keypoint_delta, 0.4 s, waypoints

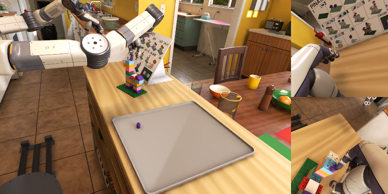R -45 283 931, 0 100 1, -69 -1 73, 15, tips 15 26 124, 15 68 126, 6 43 74, -10 40 66, -22 39 59. L -291 247 1106, 0 100 0, -69 0 -72, 96, tips 15 12 123, 21 -106 124, 4 -106 125, -13 -107 122, -28 -104 102. Camera 495, 2 50 87, 100 -4 0

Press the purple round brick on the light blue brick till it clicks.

R503487471498500501504500495t500499500i499500500m500500500r500500499l500500500 L500500500
